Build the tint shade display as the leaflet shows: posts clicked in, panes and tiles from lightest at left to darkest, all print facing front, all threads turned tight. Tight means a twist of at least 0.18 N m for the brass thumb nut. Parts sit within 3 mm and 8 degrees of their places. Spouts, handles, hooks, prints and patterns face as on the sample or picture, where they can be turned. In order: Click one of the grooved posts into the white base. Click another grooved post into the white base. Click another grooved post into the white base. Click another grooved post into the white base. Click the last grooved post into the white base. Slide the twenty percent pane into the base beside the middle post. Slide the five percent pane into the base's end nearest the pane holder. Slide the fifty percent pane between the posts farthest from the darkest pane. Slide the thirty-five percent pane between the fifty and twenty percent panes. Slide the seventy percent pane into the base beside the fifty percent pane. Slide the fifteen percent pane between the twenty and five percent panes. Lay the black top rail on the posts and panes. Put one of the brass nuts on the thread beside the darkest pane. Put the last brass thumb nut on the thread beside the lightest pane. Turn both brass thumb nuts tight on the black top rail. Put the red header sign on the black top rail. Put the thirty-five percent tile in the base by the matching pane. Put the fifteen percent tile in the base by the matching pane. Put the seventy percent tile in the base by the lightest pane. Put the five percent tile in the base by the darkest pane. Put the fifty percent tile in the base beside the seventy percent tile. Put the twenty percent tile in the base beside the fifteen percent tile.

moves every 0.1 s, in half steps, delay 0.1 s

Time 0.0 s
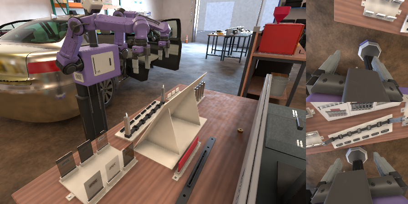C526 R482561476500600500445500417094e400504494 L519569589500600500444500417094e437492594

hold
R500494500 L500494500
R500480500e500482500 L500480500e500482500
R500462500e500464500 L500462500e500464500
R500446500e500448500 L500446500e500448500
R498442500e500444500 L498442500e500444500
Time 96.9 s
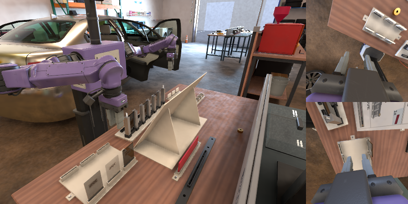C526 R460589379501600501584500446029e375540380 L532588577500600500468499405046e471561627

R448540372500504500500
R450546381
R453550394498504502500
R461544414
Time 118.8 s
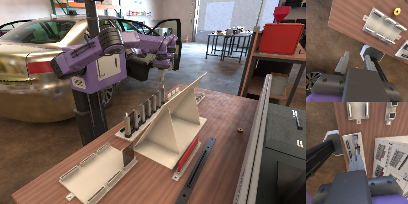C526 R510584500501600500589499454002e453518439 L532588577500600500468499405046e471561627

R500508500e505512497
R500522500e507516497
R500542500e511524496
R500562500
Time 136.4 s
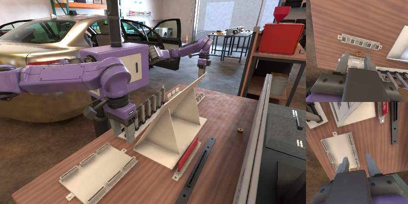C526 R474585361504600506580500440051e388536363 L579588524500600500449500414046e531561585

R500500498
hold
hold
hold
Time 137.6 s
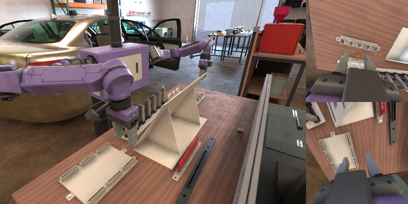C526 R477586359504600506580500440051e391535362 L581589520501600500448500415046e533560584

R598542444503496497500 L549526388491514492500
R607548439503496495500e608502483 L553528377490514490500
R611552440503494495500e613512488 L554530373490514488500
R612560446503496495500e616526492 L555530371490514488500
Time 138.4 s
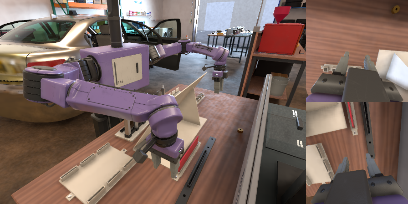C526 R510603343506599511583501444051e426537359 L598598483510599491436499423046e555540563

R580574507503498495500 L549536369488514489500
R557556510 L541544370488514489500e536494391
R537538508501498496500 L534550372488514489500e532510390
R520520504 L523558374488514487500
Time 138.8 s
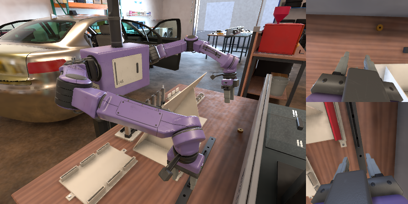C526 R524617344508599513584501446051e443545363 L608605459514598484430498429046e564535540

L516564377488514487500
L508564389488514487500
L504558405490514490500
L501544429491510492500
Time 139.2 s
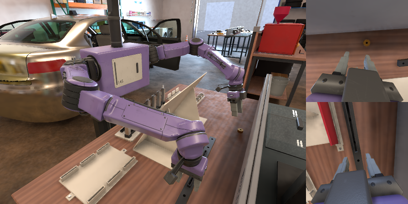C526 R526618344508599513584500446051e444546364 L611615440519595477424500435046e566539524

L502530451493506494500
L502516474
hold
hold
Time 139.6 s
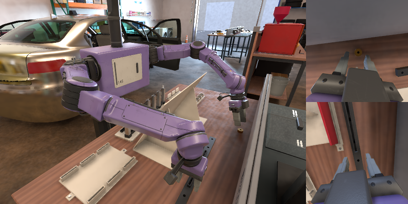C526 R526618344508599513584500446051e444546364 L611620432521594473422500438046e566541519

hold
R504502509502500498491 L498510498
R512506519505500497500 L499520494
R526510540512500492500 L502534490
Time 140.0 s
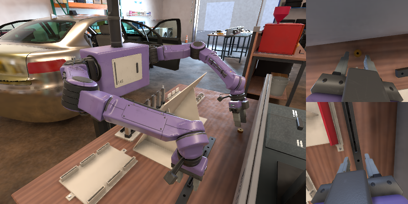C526 R527618345509599514584500446042e444546364 L611621432521594473422500438046e566542518

R539516558517500489500e509522504 L504542489e500526480
R547520574521500486500e513528505 L506542489e500528480
R552522581524500485500e517532508 L506534491
R547522576524500485500e517530508 L504522493500500498500
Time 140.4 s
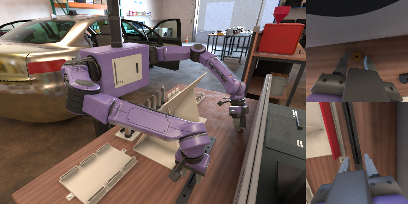C526 R534621356515596525584500446042e446550365 L612628430521594473422500438046e566546515

R539522564519500488500e510530508 L501510496500500498460
R527524545512500490500e509526506 L500502498500500498460
R519526533e511516506 L500498502500500500460
R512528521e509514506 L497490503500500500490
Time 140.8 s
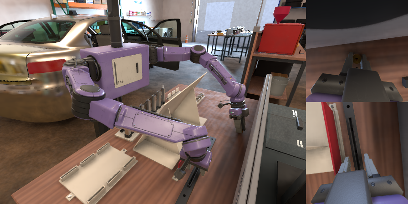C526 R539625365521592533585500447042e449554366 L612629429522594473422501438025e566546514

R509526514 L496482509500500500490
R505518507 L494470517500502500490
R501510504500500500460 L492460527
R500502502500500500460 L493454543500506500500
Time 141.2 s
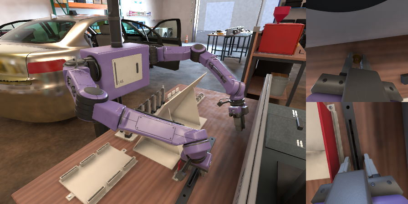C526 R540629367521592533585500447036e450556367 L612625431522594473421500438025e566544517

R498498500500500500464 L495450562500508502500
R498490500 L496446585500512500500
R498478500 L494442603500514500500e490486614
R500462498 L488440612500514500500e482494623
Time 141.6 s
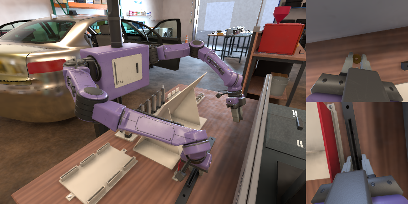C526 R540628367521592533585500447029e450555367 L611617443520594472418501443025e566540532

R500448498 L479440616502514502500e473504625
R497428493 L467442616502516502500e463508625
R496412489 L455444613502520500500
R493400486 L442448608500522500500
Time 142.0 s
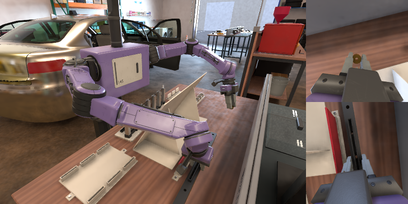C526 R540618366521592533584500447029e448550366 L606607462518594470413500450025e560541553

R492392488 L429450603500522500500
R493382494 L422452598502522500500
R492376498e484450499 L418454595502524500500
R491370502e485448501 L418456595502524500500
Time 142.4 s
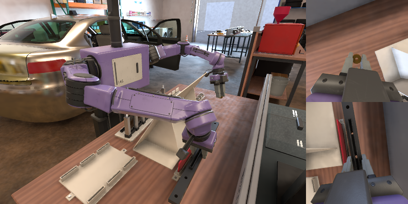C526 R539599364521592533584500447029e446541365 L594599479514594468408501461025e549547571

R489368504e487448503 L418458593502524502500
R490366506e492444509 L425460584502522502500
R488366508e496444511 L433464573502518502500
R485368511e493444513 L449474554502514500500
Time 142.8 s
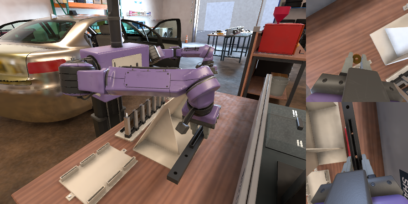C526 R537578365521592533584500446029e444532366 L581592492510594467404501473025e535558582

R478370518e485444511 L467484538
R463380529500504500500 L483492521
R446392541500508500500 L492496510
R428412556502514500500
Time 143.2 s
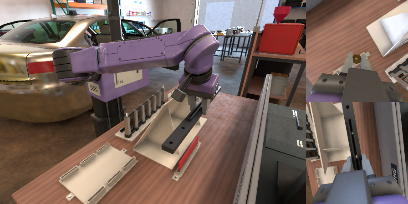C526 R534560368521592532584500445029e442525367 L577590497509594467403501477025e531561585

R416434568502520500500
R413456569502520500500e403478487
R421476563502518500500
R441488547502512500500
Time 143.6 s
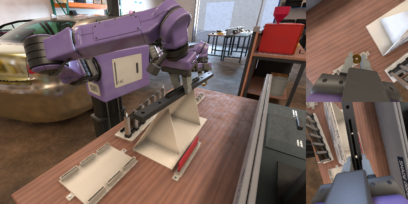C526 R520549378525592530577499437029e427518365 L577590497509594467403501477025e531561585

R461496530
R478498518502504502500
R490500508
hold
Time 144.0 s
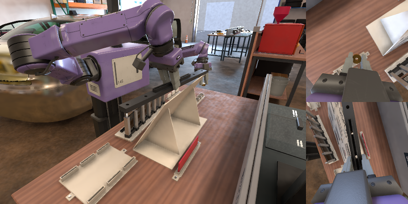C526 R514548383526592529575500433029e418518364 L577590497509594467403501477025e531561585

hold
hold
B497500504
B487500516
B472499533
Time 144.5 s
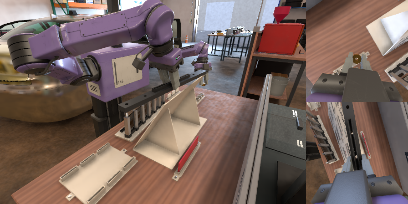C526 R514548384526592530575501433029e418517364 L577590498509594467403501476025e530561586

R496494511 L496496509 B458498547
L491494514 B448498554
B443498560
R496496501 L493496503 B443498563
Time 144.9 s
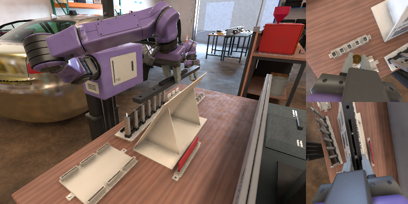C526 R515548408520592533584501446029e424517375 L559590531514594469408500461025e493561612

B448498561
B457499551
R505502497 L505502497 B469500536
R503502495 L505502495 B484501517
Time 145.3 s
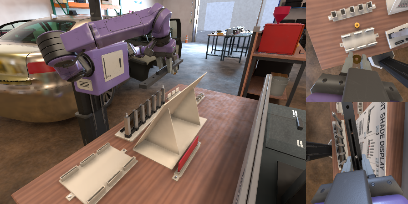C526 R511547432515592536592500460029e427517383 L535590560519594471415501447025e464561627

hold
R505504487 L508502490
R506504491
hold
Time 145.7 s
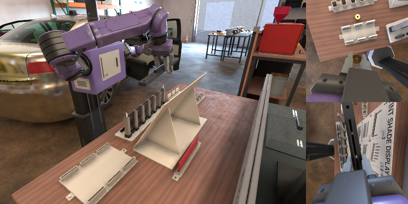C526 R509548435515592536592500462029e426517385 L530590563519594472416501445025e457561630

hold
hold
hold
hold
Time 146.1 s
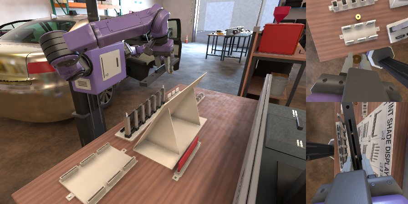C526 R509547436514592536593500462029e426517385 L530590564519594472417501445025e457561630

hold
hold
hold
R495504505 B500500500
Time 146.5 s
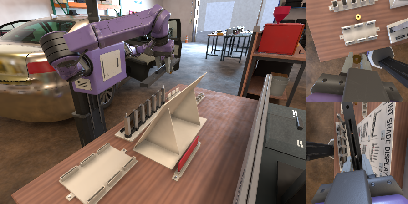C526 R510548435514592536593501463029e426517385 L531590564519594472417501445025e457561630

R492516510500502500500
R485536521500504500500
R479552532500506500500
R471572547500506500500
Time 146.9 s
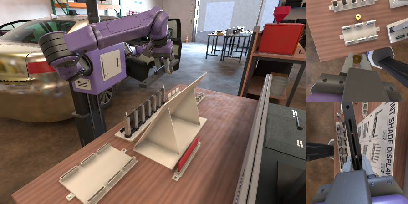C526 R508551437515592536592500461029e425519384 L531590564519594472417501445025e457561630

R465586556500506498500
R462596561500508498500e491530484
R460600563500508500500
R461598559502508500500
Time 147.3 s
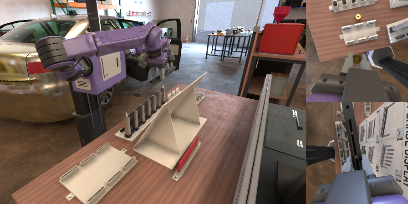C526 R504564445517592535591500458029e423521382 L531590564519594472417501445025e457561630

R466594554502508500500
R475586540
R482576527500504500500
R489560514
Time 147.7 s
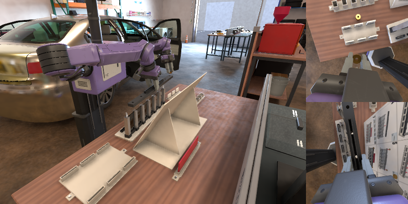C526 R498581454518592535588500453029e425526380 L531590564519594472417501445025e457561630

R494542507
hold
R498508502
hold
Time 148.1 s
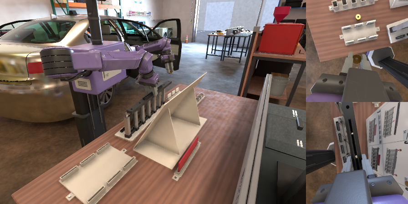C526 R497588456518592535588500453029e425527380 L531590564519594472417501445025e457561630

hold
hold
R486498509e498502500
R471498518498500502500e495500497
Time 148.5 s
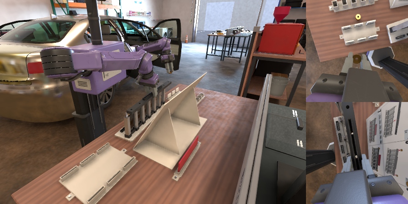C526 R497589456518592534588500453029e425527380 L531590564519594472417501445025e457561630

R457498528
R455498529499498504500
R467502521
R483508513
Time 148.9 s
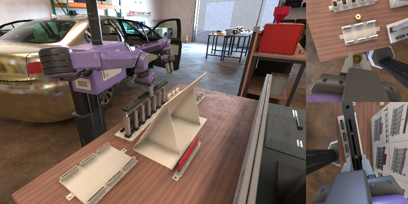C526 R490588460517593533588500453029e425526380 L530590564519594472417501445025e457561630

R495512503
R500514500500500500500
R500514500
R498512500
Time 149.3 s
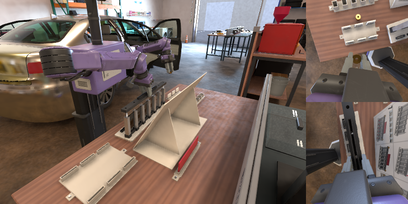C526 R489591461516593534588501453029e425527380 L531590564519594472417501445025e457561630

R500510500498500500500
R500506498497502497500
R502506498
R500506498501500496500
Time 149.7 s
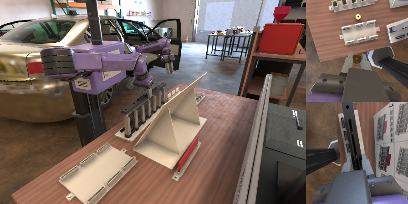C526 R489592461517593533588500453029e426527380 L531590564519594472417501445025e457561630

R500508500
R498510500504500499500
hold
hold
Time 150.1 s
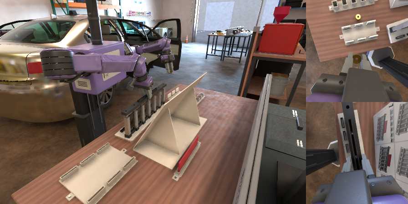C526 R489594461518592534588500453029e425528380 L531590564519594472417501445025e457561630

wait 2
R500506500
R500514500502500502500
R500518500
R500518500502500500500
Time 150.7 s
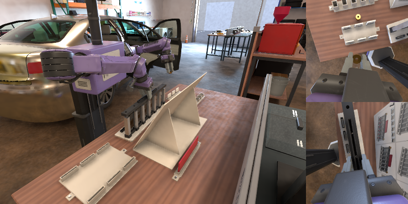C526 R489596461517592534588501453029e426529380 L531590564519594472417501445025e457561630

R500514500
R500510500500500498500
hold
hold
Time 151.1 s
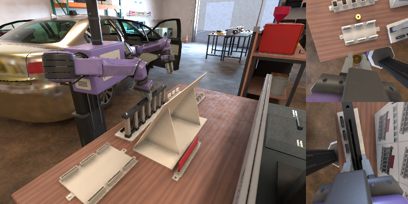C526 R489598461518592535588501453029e426530379 L531590564519594472417501445025e457561630

hold
hold
R500504500500500500522 L498498489
R500502500 L493496474500502500500
R500494500 L489490448500506500500
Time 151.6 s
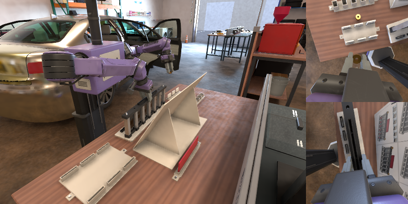C526 R489598461518592535588500453029e426530379 L530590564519594472417501445025e457561630

R498478498 L484484425500508500500
R494456489500498500500e478492495 L475480398500510500500
R486440472498492500500e461494490 L467478380500512500500
R471444443494482499500e435508478 L459482370500514500500
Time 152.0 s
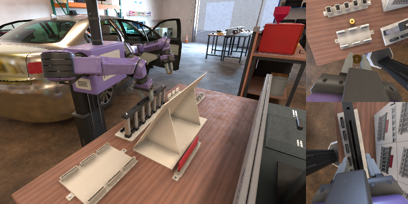C526 R489594460518592535589500454051e423529379 L528588551518594472414501448025e467554629

R457456413491470496500 L453484367500514500500
R446474392491462496500 L447490366498514500500
R438482380491458496497 L445492367498514500500
R436486378490456498500 L443496367498514502500
